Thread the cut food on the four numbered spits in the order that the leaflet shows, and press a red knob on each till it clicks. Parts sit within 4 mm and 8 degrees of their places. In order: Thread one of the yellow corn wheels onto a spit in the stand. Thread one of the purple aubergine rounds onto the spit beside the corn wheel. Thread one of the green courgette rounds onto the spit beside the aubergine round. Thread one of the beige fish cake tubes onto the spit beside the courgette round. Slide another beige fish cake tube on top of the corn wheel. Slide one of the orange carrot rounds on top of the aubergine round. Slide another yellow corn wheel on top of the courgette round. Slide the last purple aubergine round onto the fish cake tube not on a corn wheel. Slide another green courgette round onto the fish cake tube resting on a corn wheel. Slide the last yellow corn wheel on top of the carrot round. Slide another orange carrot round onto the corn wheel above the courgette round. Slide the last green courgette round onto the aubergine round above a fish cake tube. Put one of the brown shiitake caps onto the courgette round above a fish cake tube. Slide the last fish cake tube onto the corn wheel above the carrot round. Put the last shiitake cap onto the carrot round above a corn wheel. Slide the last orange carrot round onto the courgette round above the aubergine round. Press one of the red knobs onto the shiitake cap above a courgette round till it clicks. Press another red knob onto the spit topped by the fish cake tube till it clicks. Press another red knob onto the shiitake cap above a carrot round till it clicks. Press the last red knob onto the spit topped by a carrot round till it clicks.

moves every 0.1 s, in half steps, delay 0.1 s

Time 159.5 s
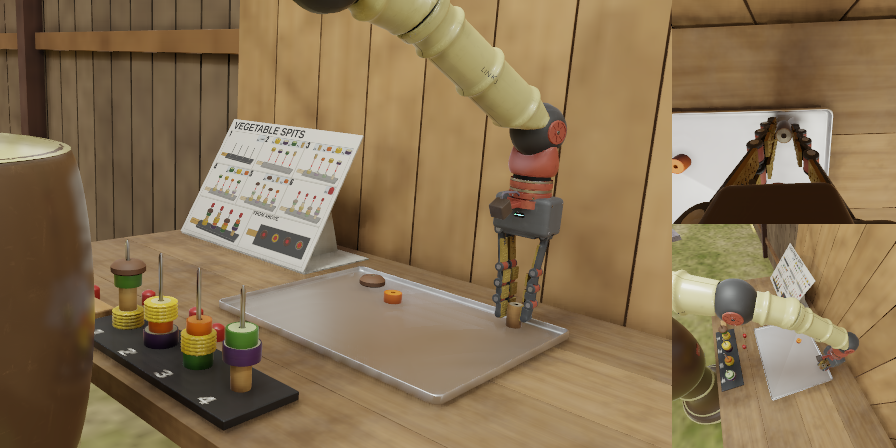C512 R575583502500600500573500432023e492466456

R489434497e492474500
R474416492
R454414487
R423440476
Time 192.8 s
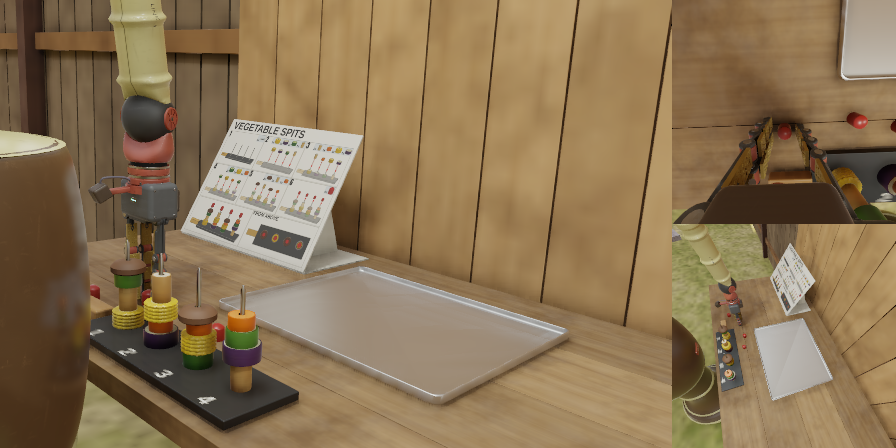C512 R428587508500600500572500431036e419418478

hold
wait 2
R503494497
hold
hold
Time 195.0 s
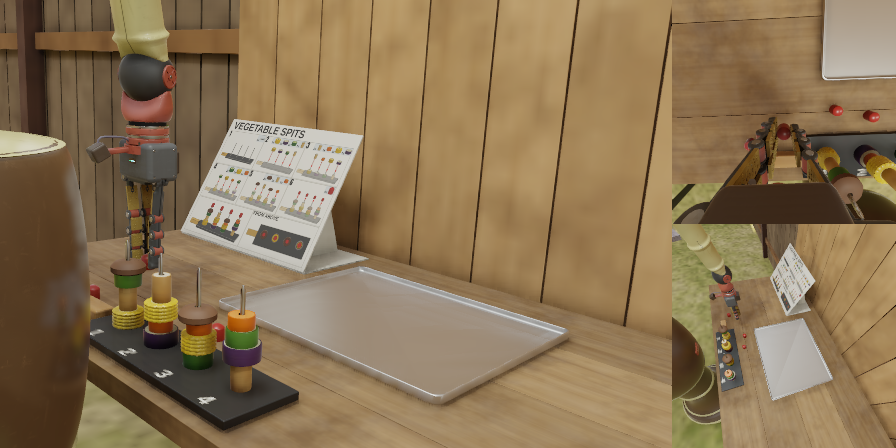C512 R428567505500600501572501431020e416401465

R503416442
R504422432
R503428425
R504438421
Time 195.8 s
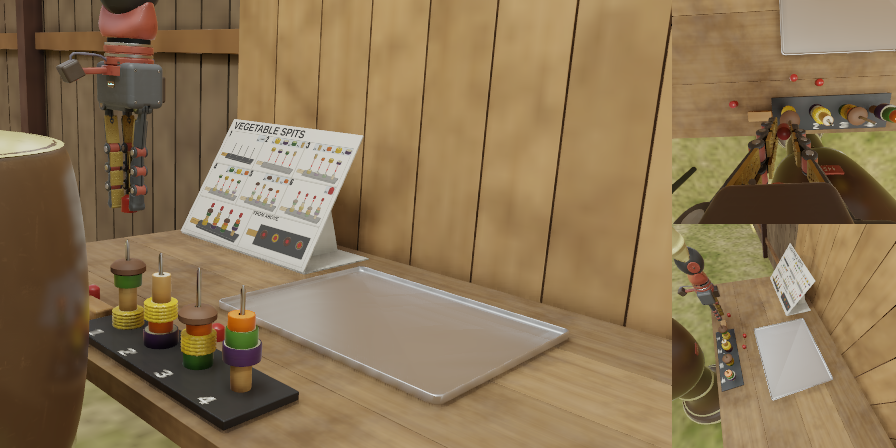C512 R430542477500600501572501431020e410380434

hold
hold
R500498497
hold
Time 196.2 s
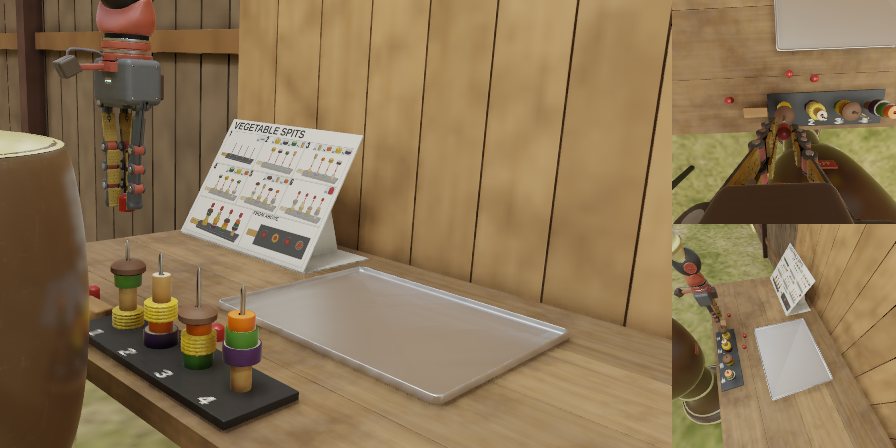C512 R430542476500600500573500431020e410379433

hold
hold
R500496494
hold
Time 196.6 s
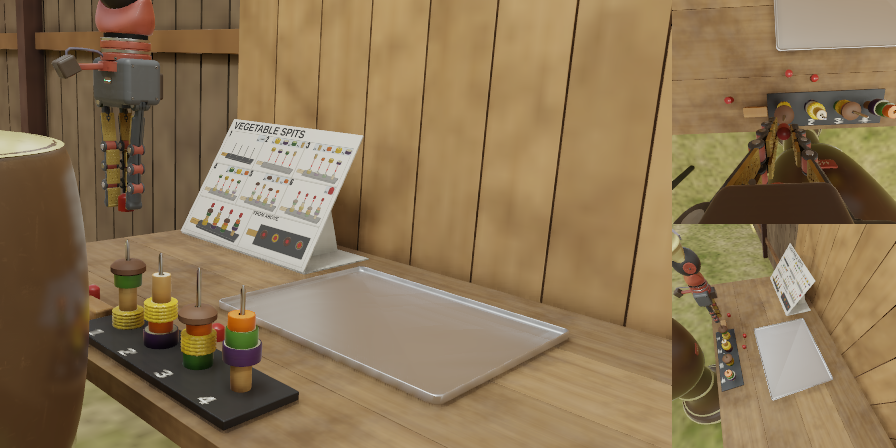C512 R430542475500600500573500431020e410379433

hold
hold
R501516499
R501532499
R501540499
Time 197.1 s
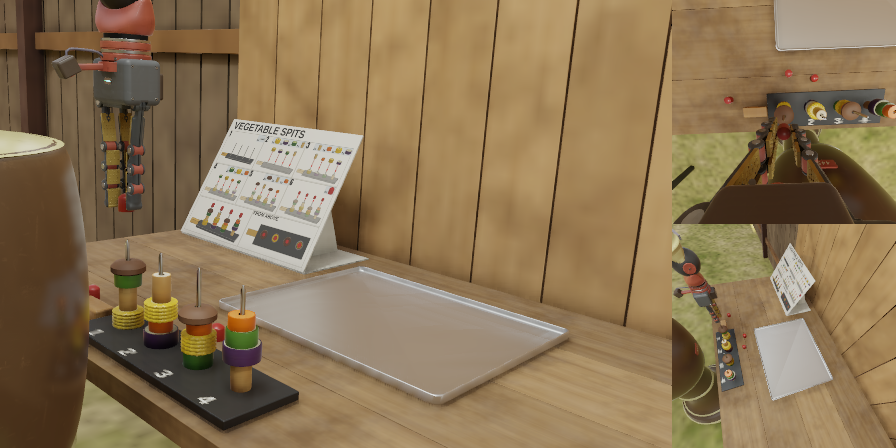C512 R430544475500600500573500431020e411381436

R501538499
R500534497
R498530496
R500524497
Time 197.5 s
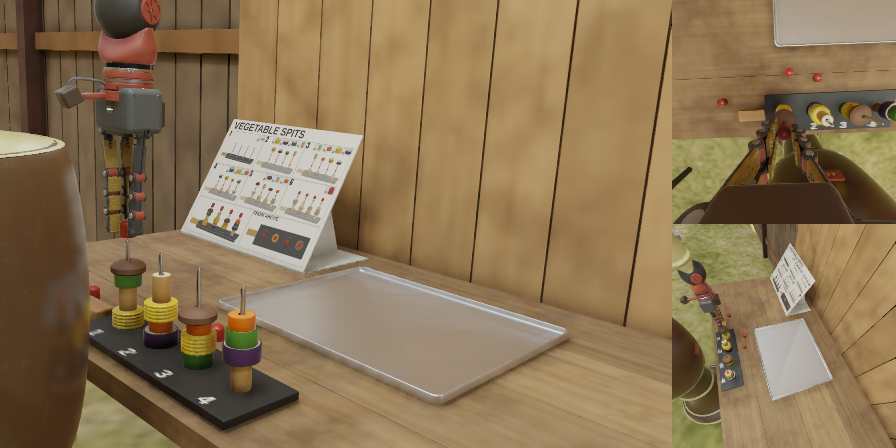C512 R430552476500600500572500431020e414385441

R500518494
R500508497e503510506
Re501508501
hold
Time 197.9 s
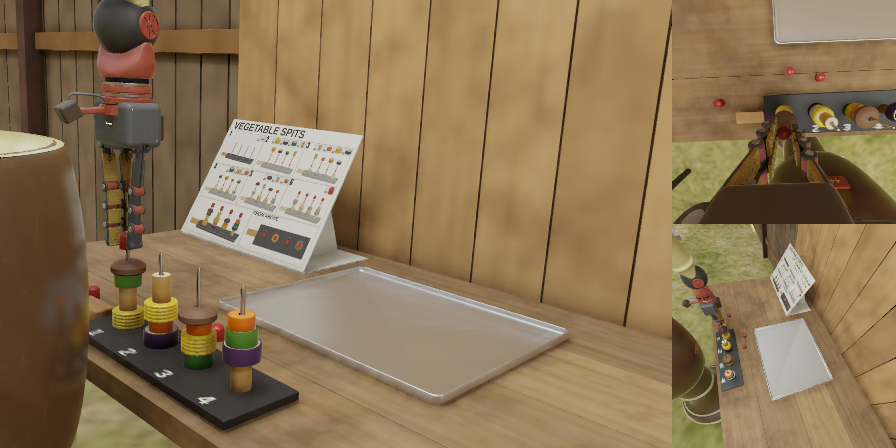C512 R430556476500600500572500431020e415388444

hold
R503500497
R503496497
hold
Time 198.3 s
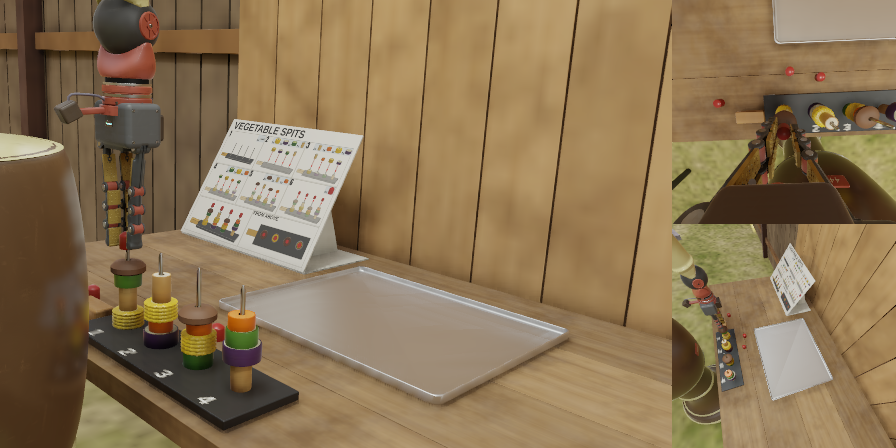C512 R430556476500600500572500431020e415388444

hold
R501496499501500499517
hold
hold
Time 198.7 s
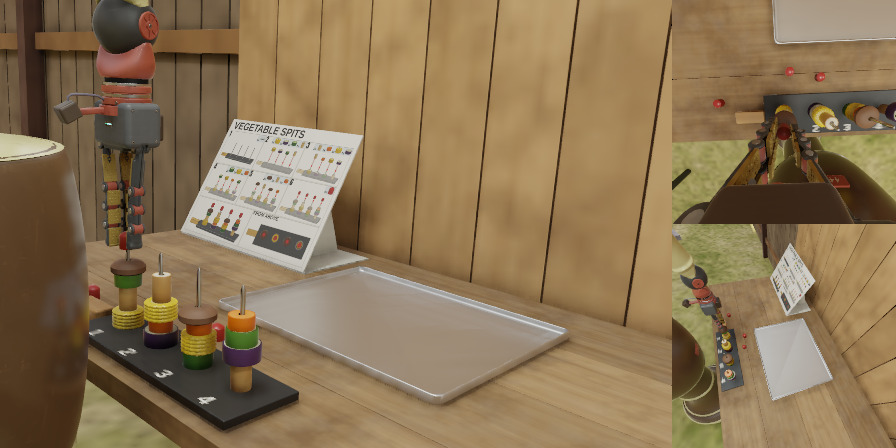C512 R430556476500600500572500431020e415388443

hold
hold
R500496497
hold
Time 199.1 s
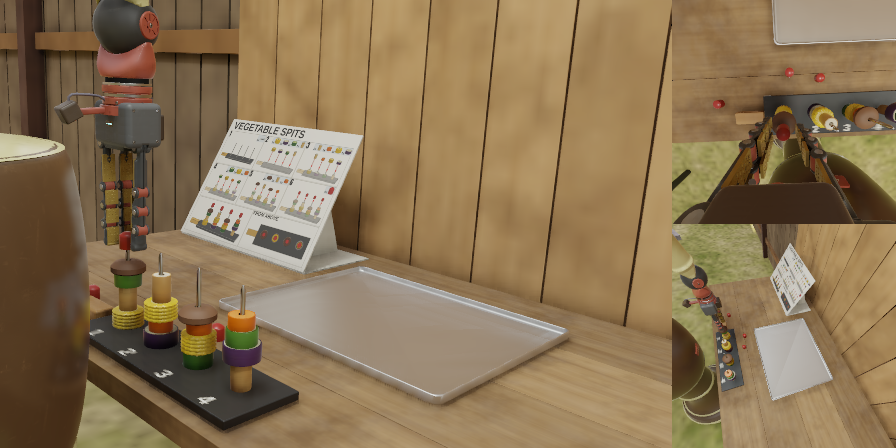C512 R430556476500600500572500431037e415388443

hold
R500484497
R500464497
R490444507
R475434526
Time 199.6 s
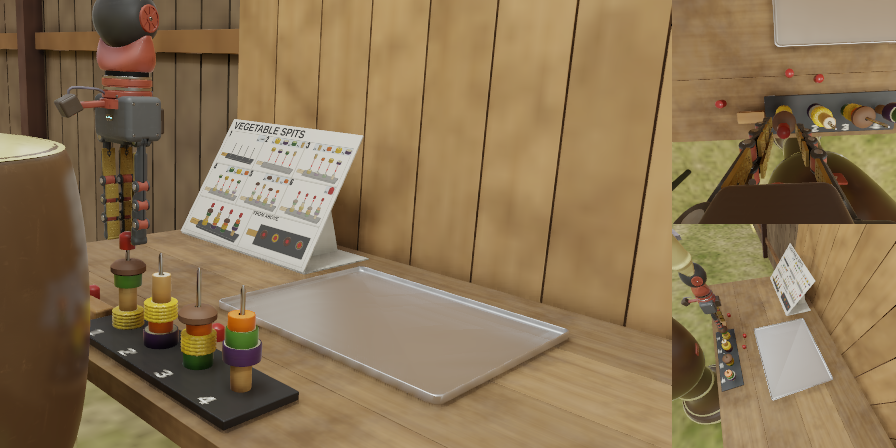C512 R430551476500600500572500431037e412384438

R460452553
R446492573
R442532581
R445558578
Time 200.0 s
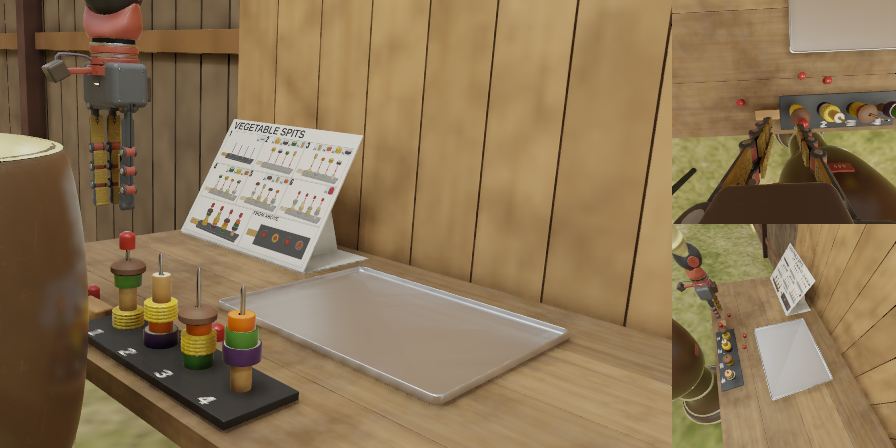C512 R421545488501600500572499431037e406384444

R451570569
R452574562
R453576558
R457578550
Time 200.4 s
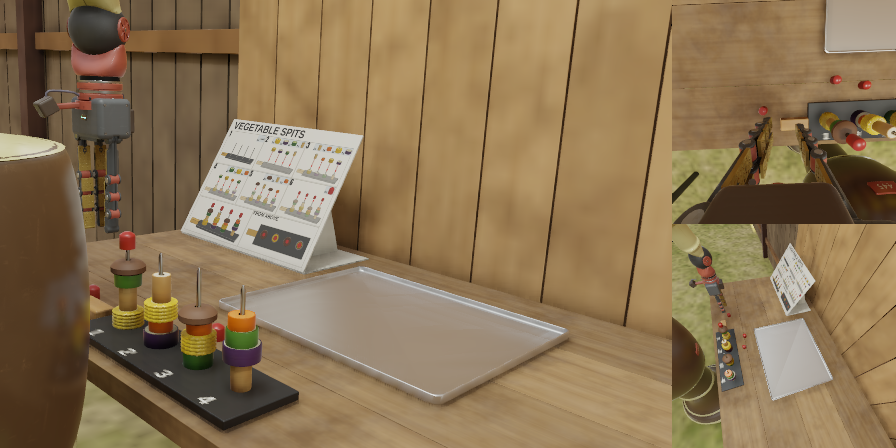C512 R410560504501600499572499431037e403397463

R468570536
R483556520
R494536506
R498516496
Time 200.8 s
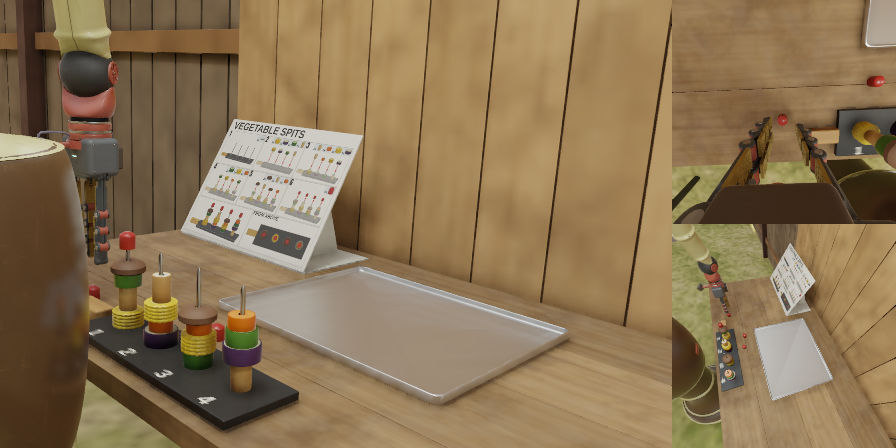C512 R405573511501600499572499431037e401406472

hold
hold
hold
hold
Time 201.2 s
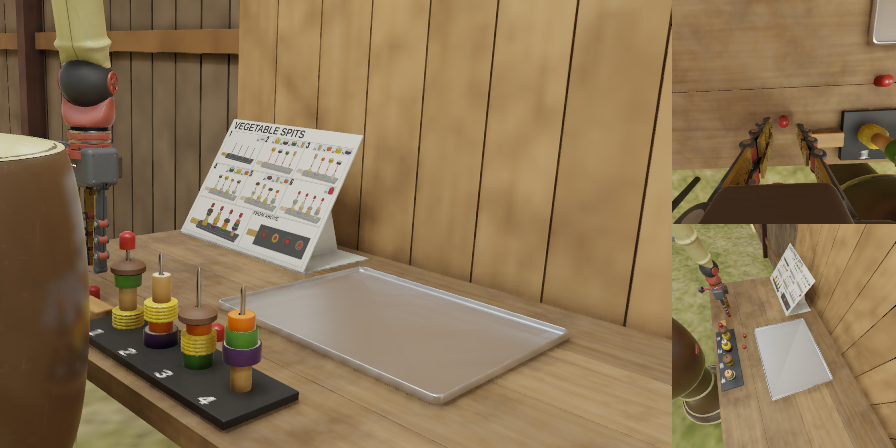C512 R404575510500600500572500431037e401408473

R500498500
R501498501
hold
hold
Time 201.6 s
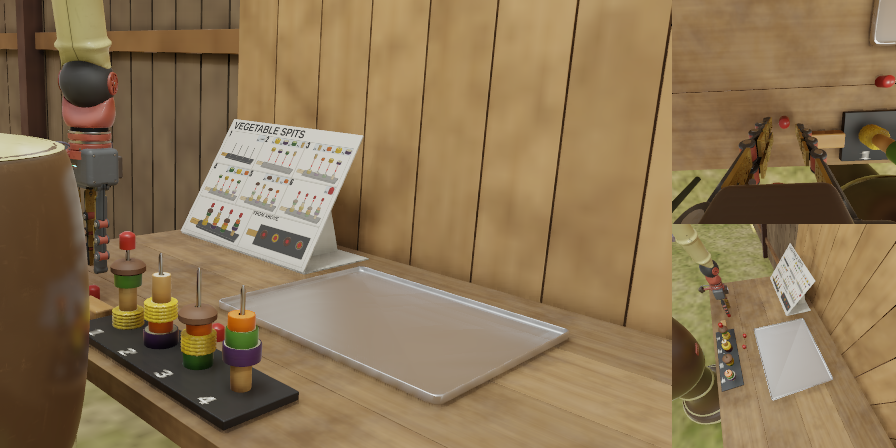C512 R404575511500600500572500431037e401408474

hold
R498510496
R497526494499500501500
R500538494
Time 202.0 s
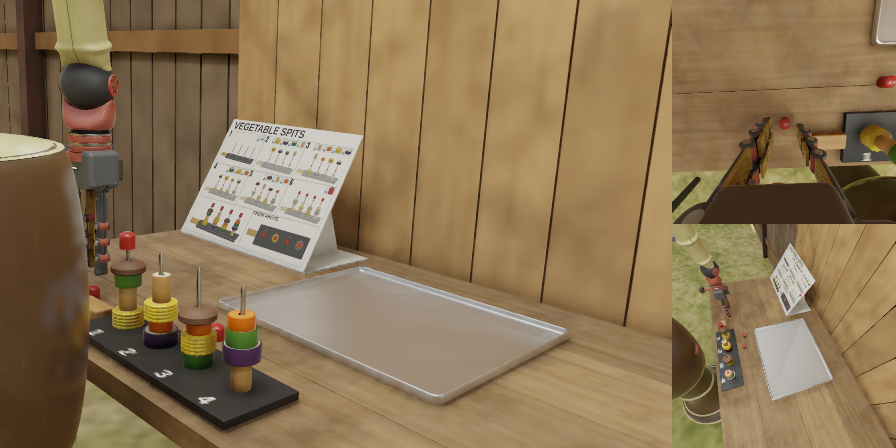C512 R404577511500600500572500431037e402409474

R501540499500500500500
R500536497
R498526496
R500510497
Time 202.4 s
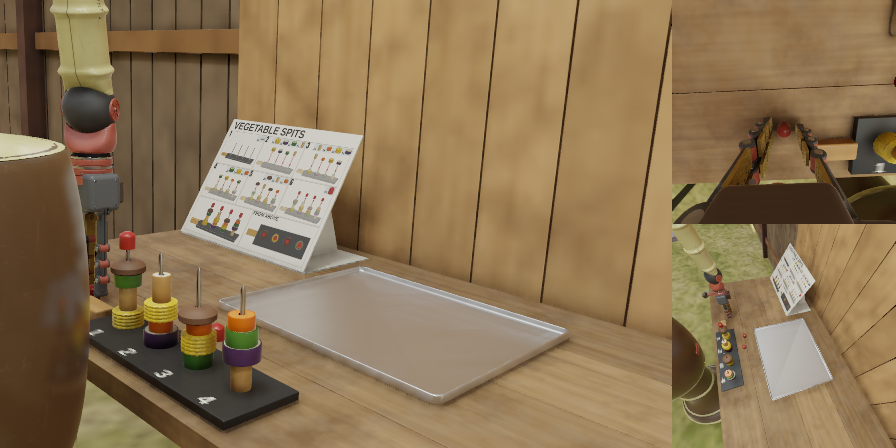C512 R404586511500600499572500431037e402416479

hold
hold
R500498494
R500498497500500500475
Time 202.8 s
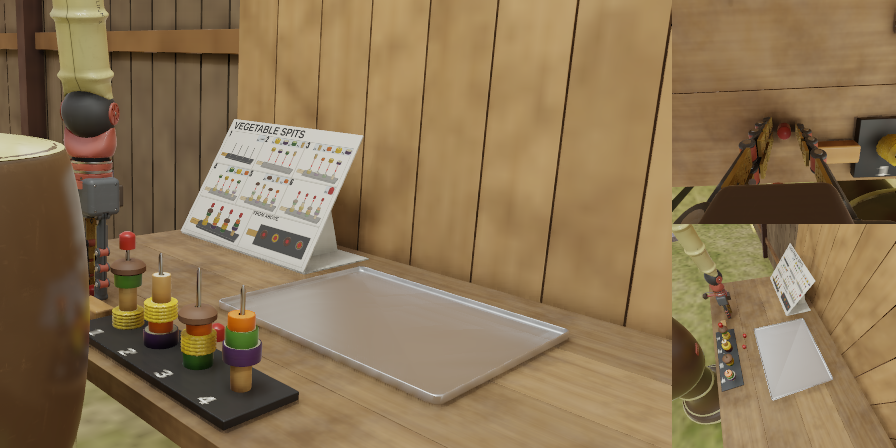C512 R404587511500600500572500431037e402418480

hold
hold
hold
hold
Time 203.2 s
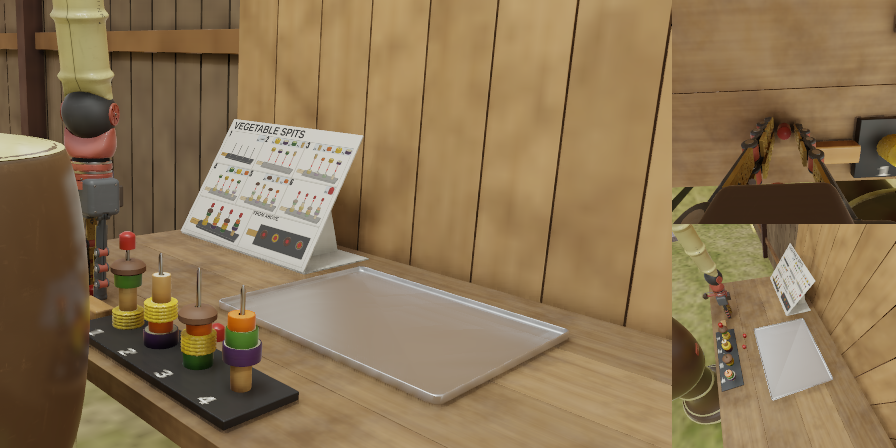C512 R404587511500600499573500431029e402418480

hold
hold
hold
R500494497
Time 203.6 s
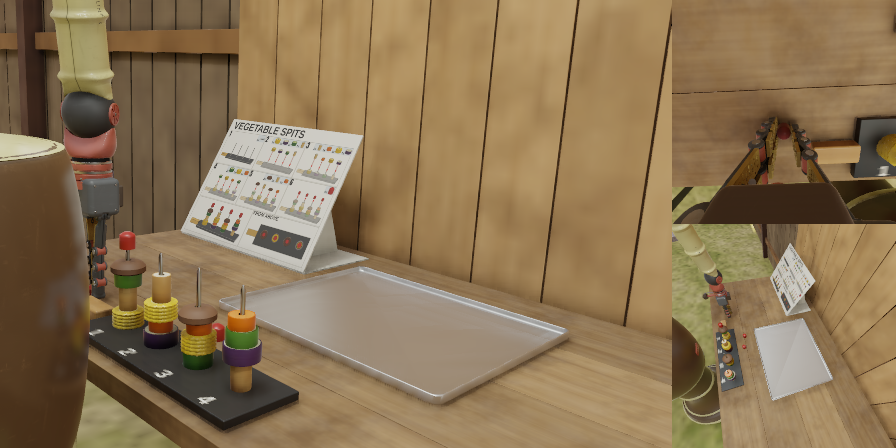C512 R404587511500600499572500431020e402418480

R500476497
R500452497
R504424493
R508406486
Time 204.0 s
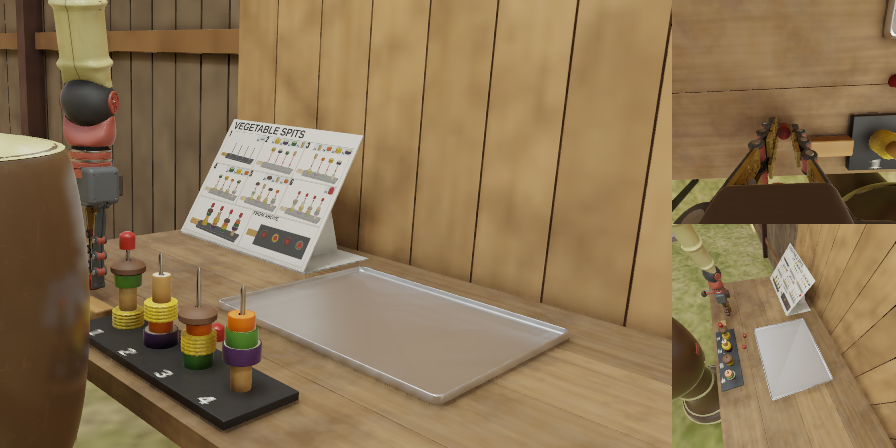C512 R404581511500600500573500431020e402414478

R523402470
R536408454
R547416442
R551422438
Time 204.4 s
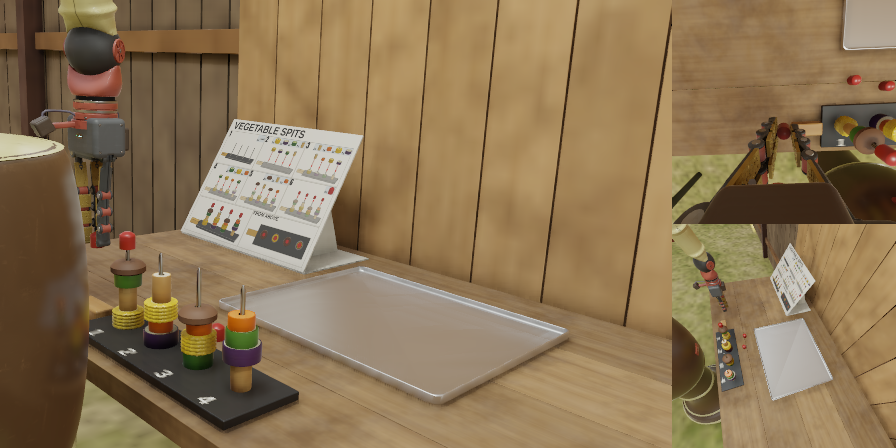C512 R411559502500600501573501431020e405394459

R554430432
R555436428499500499500
R560446422
R565458418
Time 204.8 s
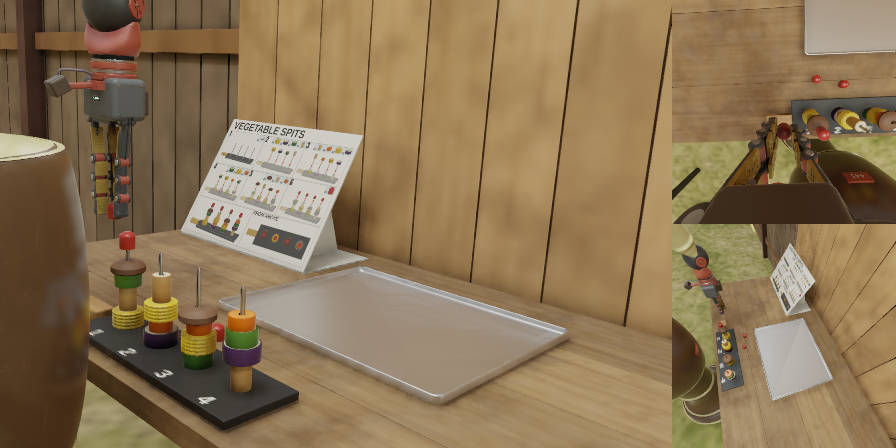C512 R422547490499600501573501431020e408385446

R567472415
R567484415
R566490416
R563492422
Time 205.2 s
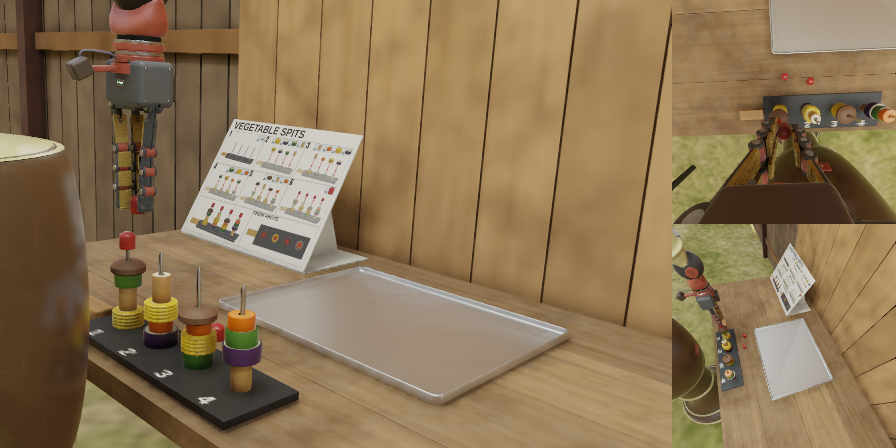C512 R438542470499600501572502431020e413379430

R549494437
R533496457
R516498477
R505498491
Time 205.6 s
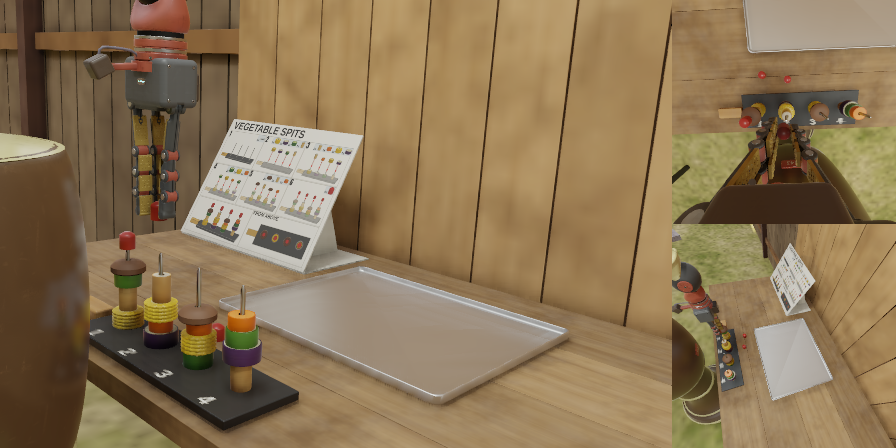C512 R445541461500600500572501431020e415379426

hold
hold
R501516496
R501532496
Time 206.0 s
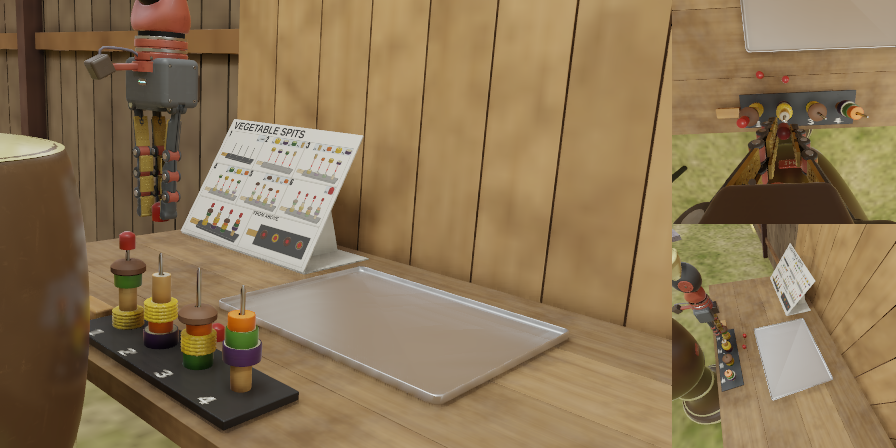C512 R445542461500600500573500431020e415379426

R500540494
R500538497
R500534497
R498530496
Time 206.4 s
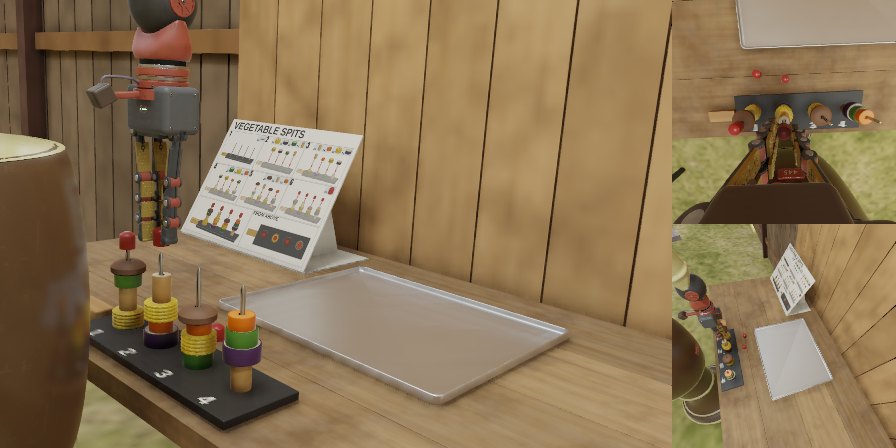C512 R446551461500600500572500431020e420383432

R498524496
R498518496
R500510497
hold
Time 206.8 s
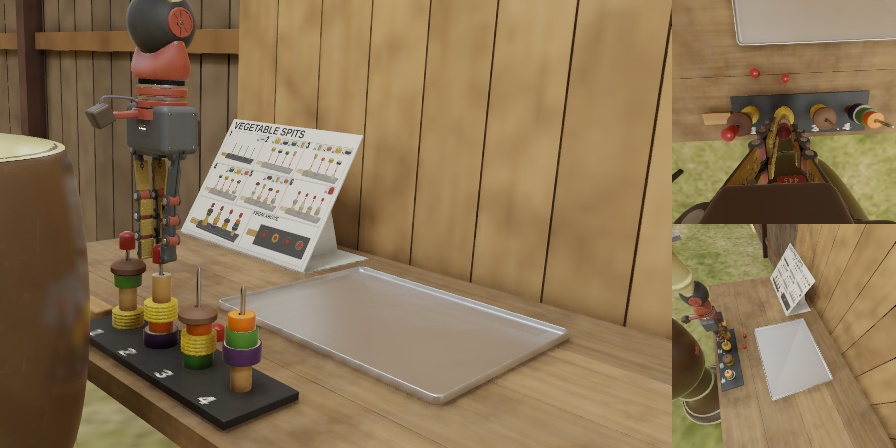C512 R445555461500600500572500431020e424387436

hold
R501498496
R501496496500500500490
hold
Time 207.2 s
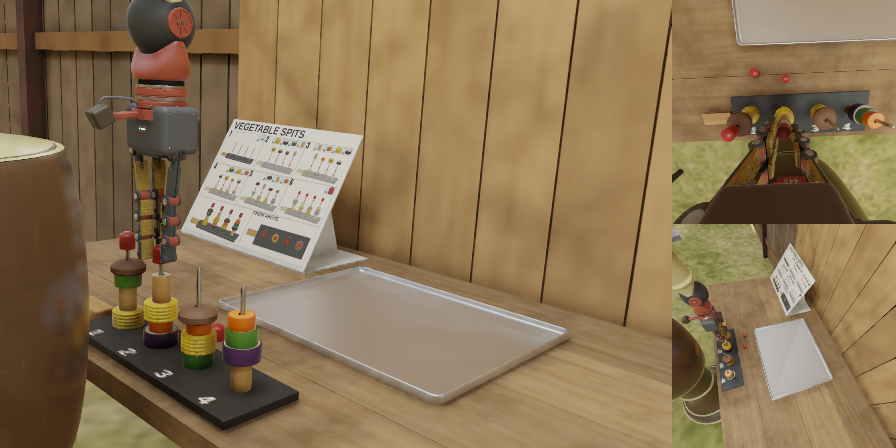C512 R445555461500600500572500431020e424387436

hold
hold
hold
hold
hold
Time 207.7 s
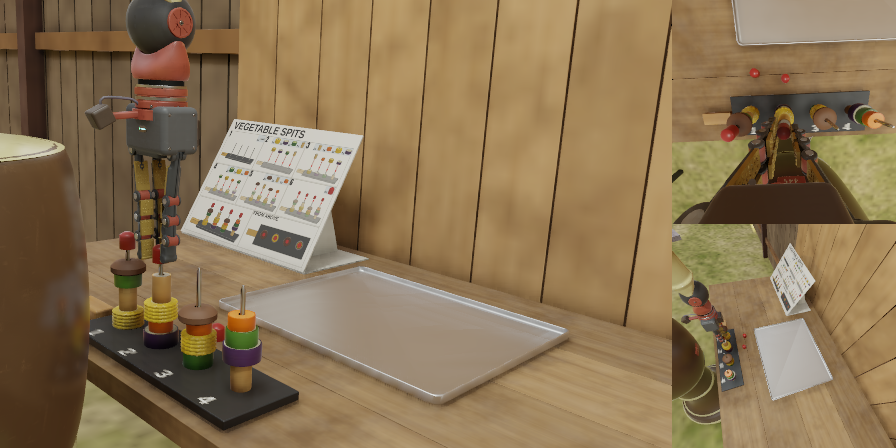C512 R445555461500600500572500431019e424387436

R501494496500500500517
hold
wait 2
R500496497
hold
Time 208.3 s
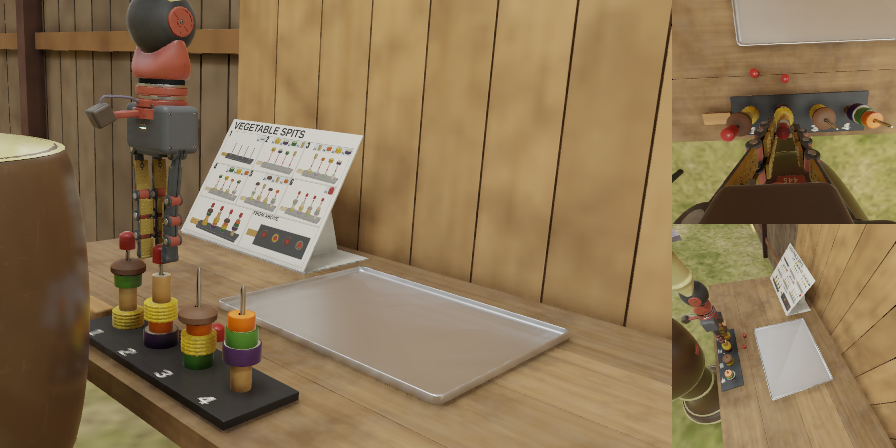C512 R446555460500600500572500431028e424387435

hold
hold
R500488497
R500468497
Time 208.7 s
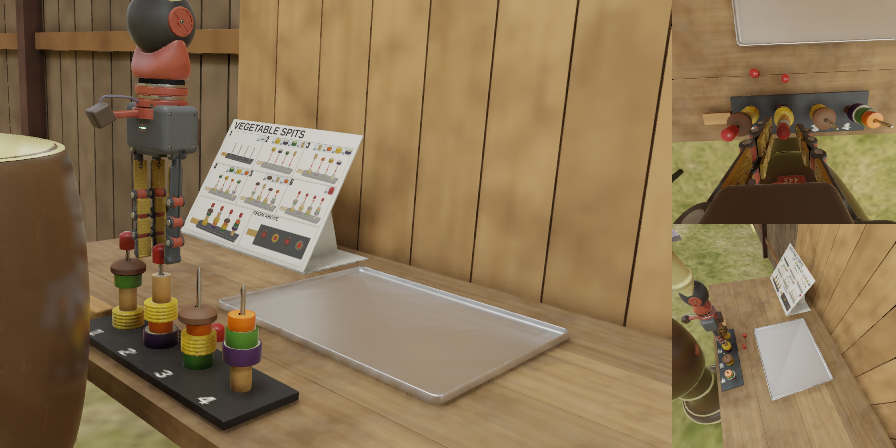C512 R445555461500600500572500431037e423387435

R502448507
R505436524
R510450551
R516484576
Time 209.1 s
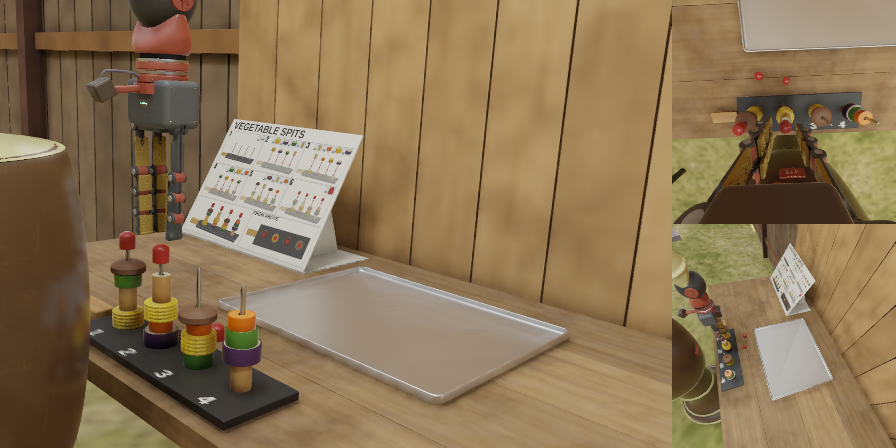C512 R446544464501600500572500431037e417381430

R519524584
R517554577
R511572561
R508580546
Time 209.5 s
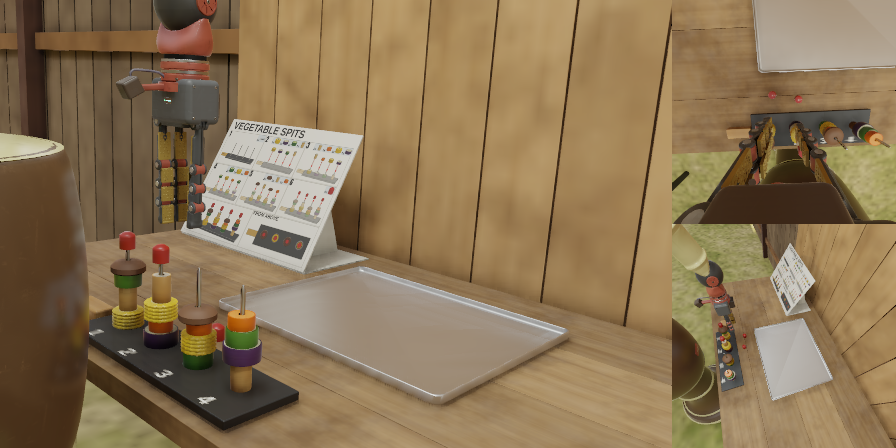C512 R449549480500600499572499431037e423387442

R506582537
R505582530
R505570521
R502552510
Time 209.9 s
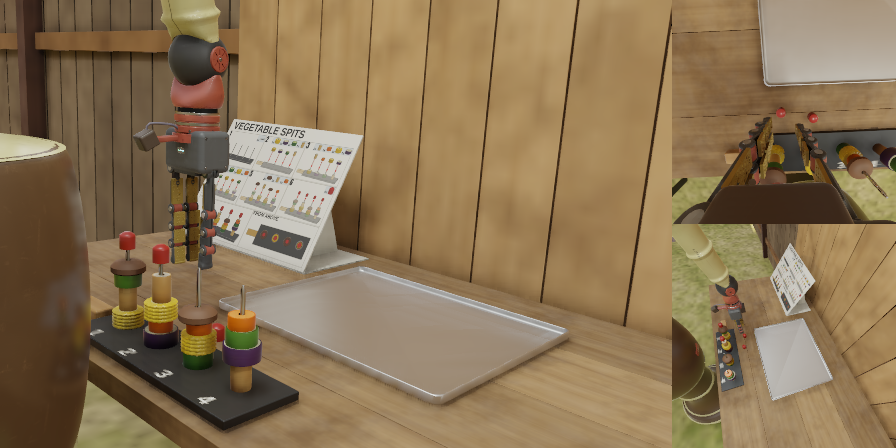C512 R451569490500600499572499431037e431404460

R501530501
R498512496
hold
hold
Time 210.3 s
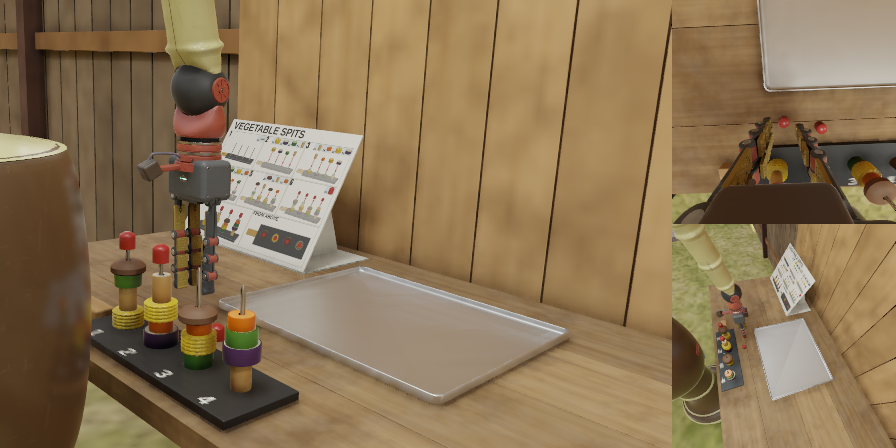C512 R451575491500600499572500431037e433407462

R500512497
R500528497
R500540497501500501500
R500540497
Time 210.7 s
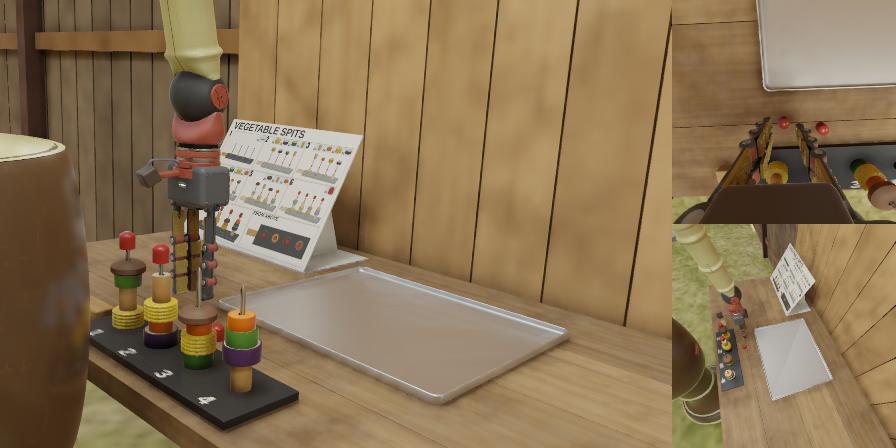C512 R451578491500600500572500431037e434410464

R498536496
R498526496
R500512497
hold
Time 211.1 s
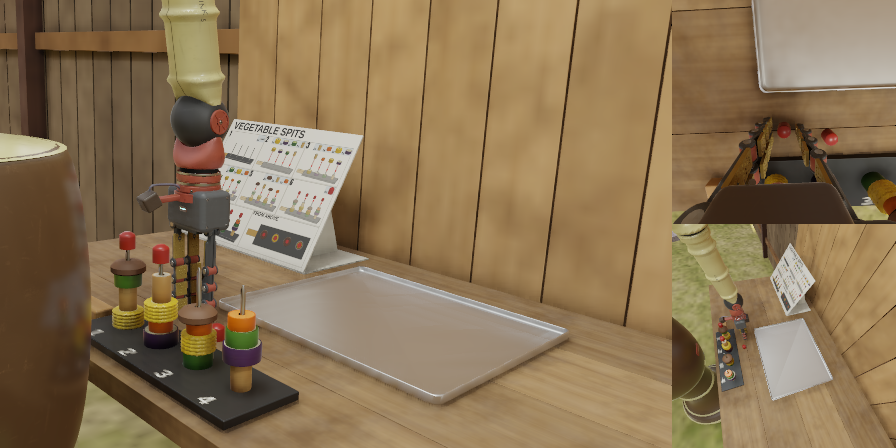C512 R451587491499600500572500431037e437417468

hold
hold
R500498497501500499475
hold
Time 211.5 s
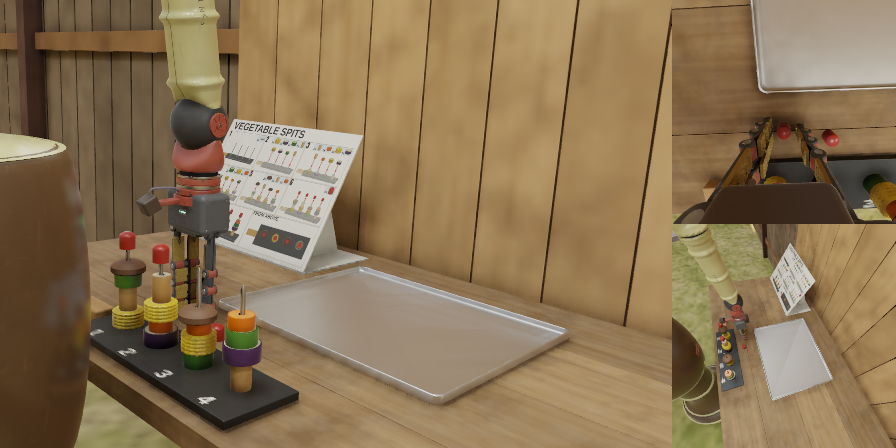C512 R451587491500600500572500431037e437417467

hold
hold
hold
hold
